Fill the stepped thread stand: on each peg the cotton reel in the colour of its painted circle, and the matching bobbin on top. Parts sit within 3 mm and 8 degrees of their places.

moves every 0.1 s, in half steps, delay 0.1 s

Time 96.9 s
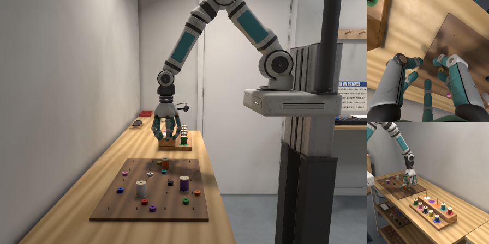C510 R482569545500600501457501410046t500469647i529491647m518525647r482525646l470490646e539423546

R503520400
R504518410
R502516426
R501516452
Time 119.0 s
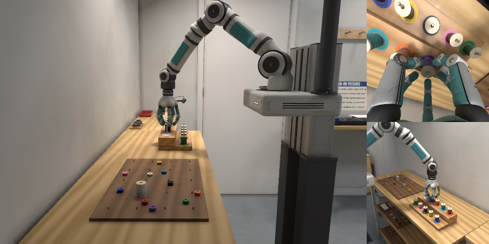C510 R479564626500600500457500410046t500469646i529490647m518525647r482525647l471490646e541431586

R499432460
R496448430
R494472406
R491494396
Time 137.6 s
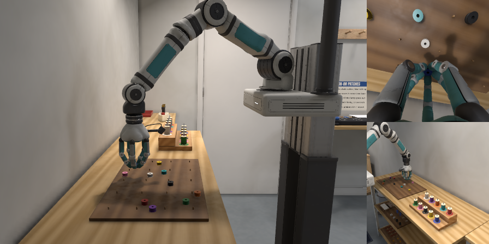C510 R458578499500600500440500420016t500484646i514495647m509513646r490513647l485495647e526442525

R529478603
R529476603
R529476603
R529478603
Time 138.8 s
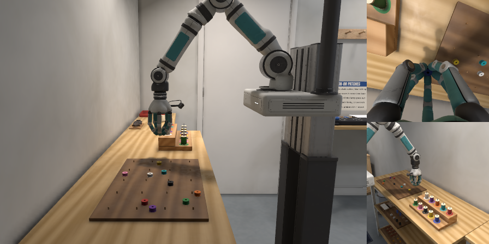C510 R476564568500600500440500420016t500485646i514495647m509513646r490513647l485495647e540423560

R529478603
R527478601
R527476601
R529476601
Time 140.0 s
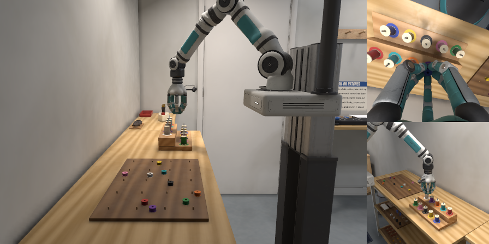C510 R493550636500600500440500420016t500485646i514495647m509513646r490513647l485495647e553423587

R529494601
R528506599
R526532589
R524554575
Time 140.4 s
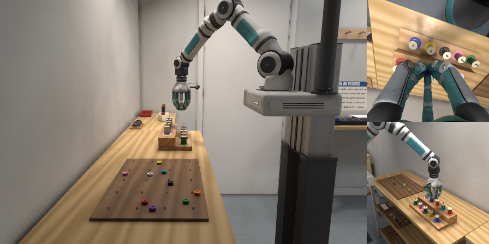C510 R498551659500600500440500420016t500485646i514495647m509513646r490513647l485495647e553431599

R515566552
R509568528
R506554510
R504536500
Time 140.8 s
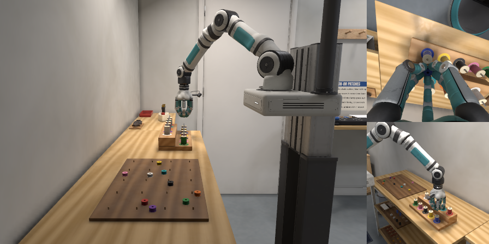C510 R501566670500600499440500420016t500484646i514495647m509513646r490513647l485495647e551441607

R502518496
Rt500506497i489506494l511502494
hold
hold
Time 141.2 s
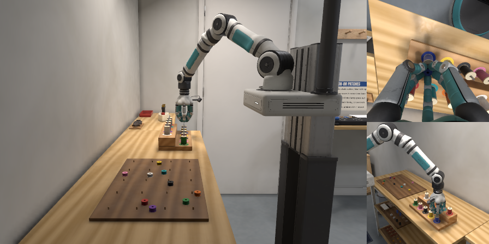C510 R501569669500600500440500420016t500484646i514495647m509513646r490513647l485495647e550442608

hold
hold
R502496494
hold
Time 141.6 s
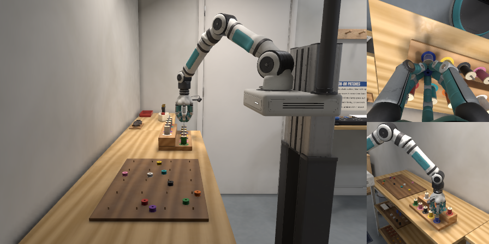C510 R501569669500600500440500420016t500484646i515495647m509513646r490513647l486495647e550442608

hold
hold
R502500498
R502504498l510504494
R502508498
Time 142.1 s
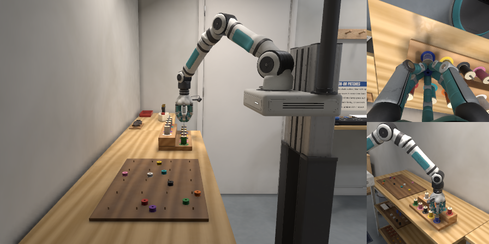C510 R501570669500600500440500420016t500484646i515495647m509513646r490513647l486495647e550442608

R502508498
R502508498
R502510498
R502510498
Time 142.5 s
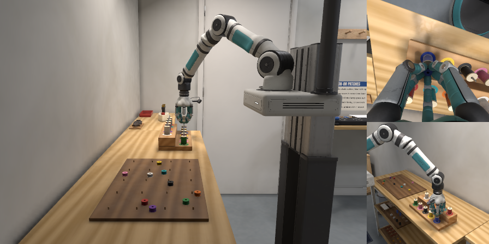C510 R501572669500600500440500420016t500484646i515495647m509513646r490513647l486496647e549444608

R502508498
R502508498i488504493
R504506498
R504504498
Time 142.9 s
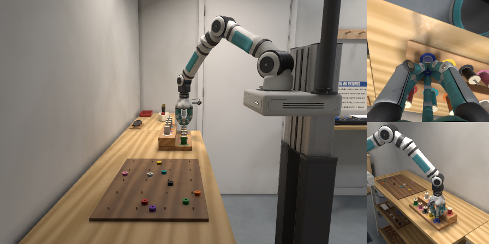C510 R501575669500600500440500420016t500484646i514495647m509513646r490513647l485496647e549445609

hold
R502500498
hold
hold
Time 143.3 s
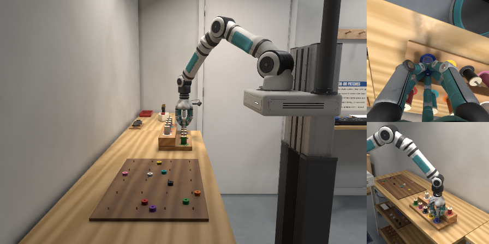C510 R501575669500600500440500420016t500484646i514495647m509513646r490513647l485496647e549445609

Rt500505498i491504495m496493496r506492495l509502495
Rt500502499i496502498m498497498r503497498l504501498
Rt500499500i501500500m500501500r500501500l499500500
hold
Rm500501500r499500500
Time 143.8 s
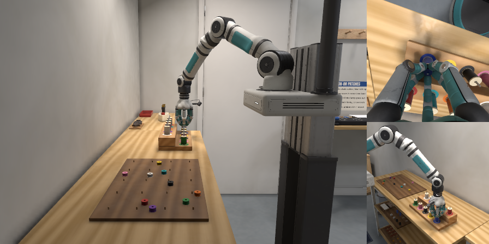C510 R501575669500600500440500420018t500483647i515495648m510514647r489514647l484495647e549445609

Rt500499500i501500500m501501500r499501500l499500500
Rt500498500i502499500m502502500r498502500l498499500
Rt500494499i507498499m503504499r496506499l494498499
Rt500493500i508498499m504505500l493498499
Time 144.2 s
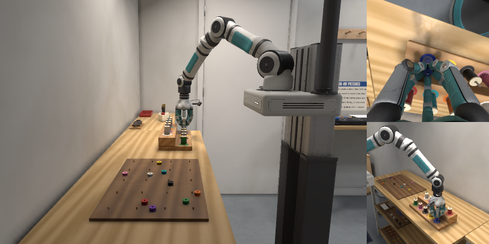C510 R501575669500600500440500420022t500482647i517494647m511515647r488515647l483495647e549445609

Rt500495500i506498500l495498500
Ri503499500r499502500
hold
R502496498
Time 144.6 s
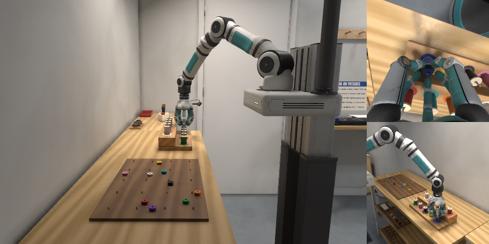C510 R501575669500600500440500420033t500476646i523492647m514520647r485520646l477493647e549445609

R502480498
R502462496
R500438486
R497422472
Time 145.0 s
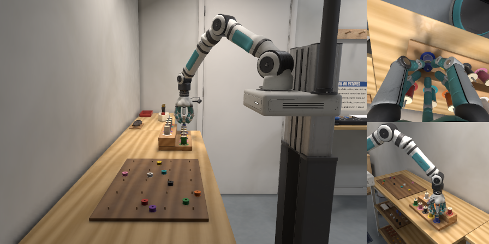C510 R501568668500600500440500420033t500476646i523492647m515520647r485520646l477493647e550440606

R491426446
R486444418
R482466400
R479484392
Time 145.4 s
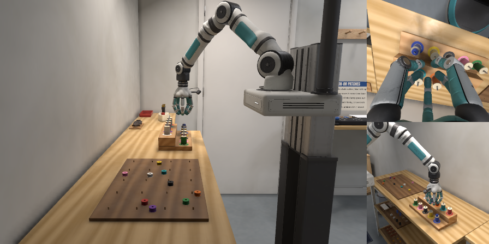C510 R498555652500600501440501420033t500476646i523492647m515520647r485520646l477493647e553428595

R479498390
R479506392
R481508392
R481508392
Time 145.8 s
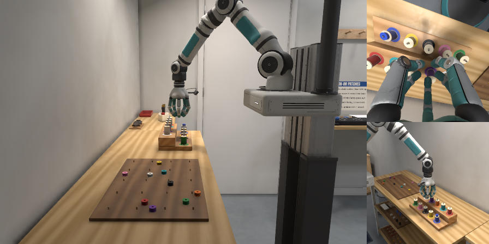C510 R493557627500600501440501420033t500476646i523492647m515520647r485520646l477493647e551422584

R481508392
R479510392
R479510392
R481508392
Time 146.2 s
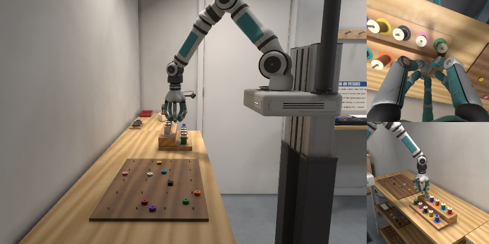C510 R488559603500600501440501420033t500476646i523492647m515520647r485520646l477493647e548420573

R481508392
R479508392
R481510392
R481510394
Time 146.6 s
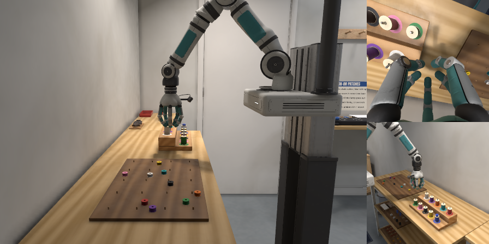C510 R484561579500600501440501420033t500476646i523492647m515520647r485520646l477493647e546419563

R479510394
R479510394
R481514394
R481520396
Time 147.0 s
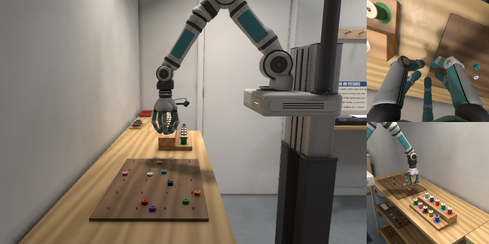C510 R479564555500600501440501420033t500476646i523492647m515520647r485520646l477493647e541421552

R482536402
R484552412
R486562436
R493568460
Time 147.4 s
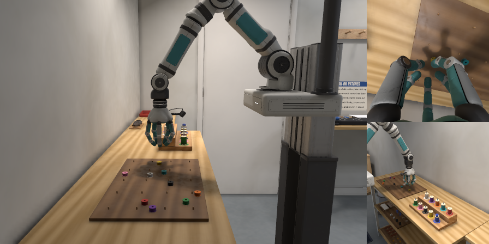C510 R475575535500600501440501420033t500476646i523492647m515520647r485520646l477493647e533429542

R500558482
R502540494
R502520500
R502506502
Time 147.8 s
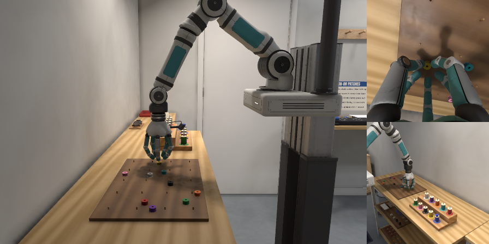C510 R475585532500600500440501420033t500476646i523492647m515520647r485520646l477493647e527436540

hold
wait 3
R500498506
hold
R502498504
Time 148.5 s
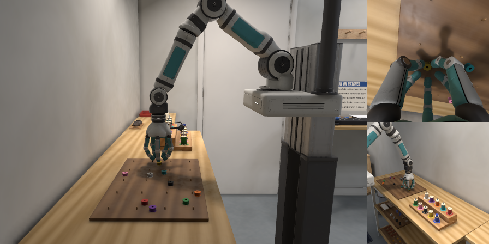C510 R475585533500600500440500420033t500476646i523492647m515520647r485520646l477493647e527436540

hold
hold
R502512502i499500500m499499500l501500500
R504524502t500504500i496501500m497496500r502497500l504501500
R504524502t500505500i495502500r503496500l505502500
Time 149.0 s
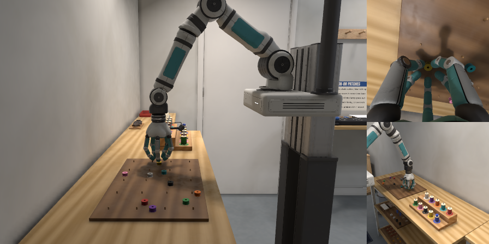C510 R475587533500600500440500420033t500476646i523492647m514520647r485520646l477493647e526438540

R502516502t500505500i495502500m497496500l505502500
R502508502t500505500i495502500m497495500r503496500l505502500
Rt500505500i495502500m497495500r503496500l505502500
Rt500505500i495502500m497496500r503496500l505502500
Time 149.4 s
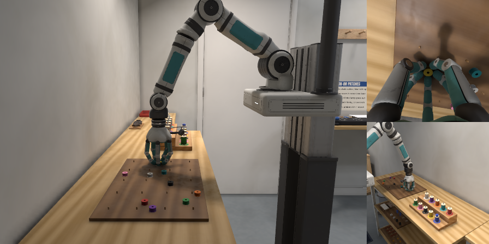C510 R475591533500600500440500420021t500482647i517494647m511515647r488516647l483495647e525439540

Rt500505500i494502500m499499500r503496500l501500500
Rt500501499i497501498m498498498r501499499l503501498
R504498502t500504498i493502496m495493496r504495497l508502496
R502484502t500507495i489503493m493489493r507491493l512503493
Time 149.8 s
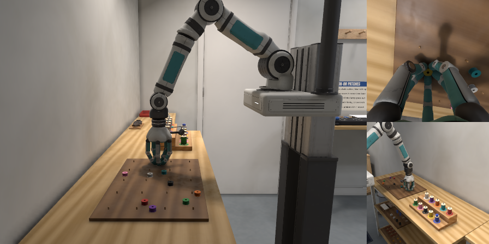C510 R475590533500600500440500420017t500485647i516495647m510514647r490514647l484495647e525439540

R502464508t500507496i490503494m494490494r506492494
R509452532r506493495l511503494
R515448558t500506497m494492495l510503495
R520456580
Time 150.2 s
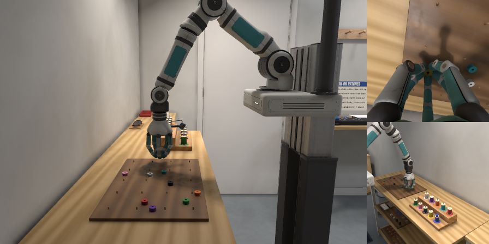C510 R477581539500600500440500420015t500485646i515495647m510513647r490513646l485495647e530432544

R522468591r505493496
R522472597
R522472597
R524472597
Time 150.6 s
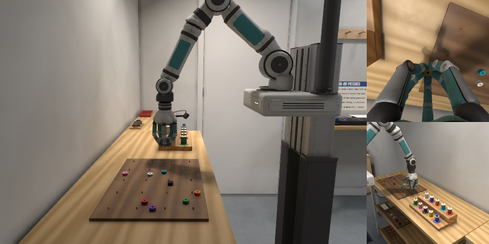C510 R481575560500600500440500420015t500485646i515495647m509513647r490513646l485495647e536426556

R524472597
R524472597
R524474597
R522474597
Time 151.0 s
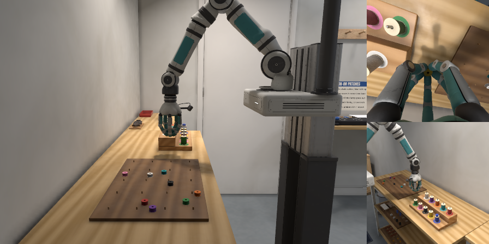C510 R486569582500600500440500420015t500485646i515495647m509513647r490513646l485495647e542423566

R522472595
R524472595
R522472597
R522472597
